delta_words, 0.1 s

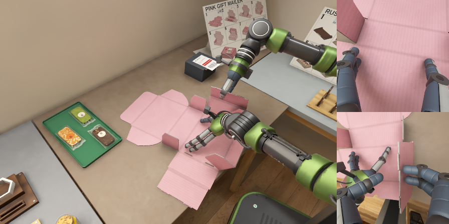R 205 554 622, -26 96 -7, 47 20 86, 36, tips 0 -26 129, 12 26 130, -12 29 130. L 115 672 540, -61 75 23, 41 5 91, 126, tips 0 75 146, 12 -74 147, -12 -73 147. Base. Camera 692, 1 72 70, 100 -1 0

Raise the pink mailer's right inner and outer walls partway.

R left 40 down 14 away 47 tipaway 1 tipright 7 close 6t500502499i500497499m500494499 L right 1 down 11 near 3 tipnear 1 tipright 1 close 9t500497501i500500500m500508503 B500500500
